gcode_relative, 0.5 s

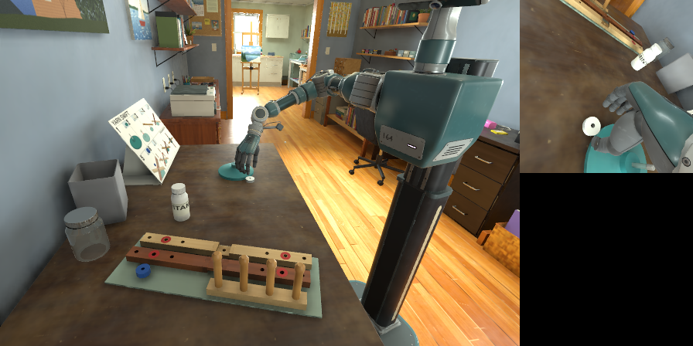R 343 -444 842, 0 1 -100, 75 66 1, 55, tips 15 11 125, 21 82 125, 4 82 126, -12 82 122, -28 84 110. Base. Camera 712 452 1318, -37 -81 -46, -91 40 3

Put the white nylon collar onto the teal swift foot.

G91 G1 X-0.6 Y-0.6 Z-39.1 A0.0 B0.0 C0.0 S55.5
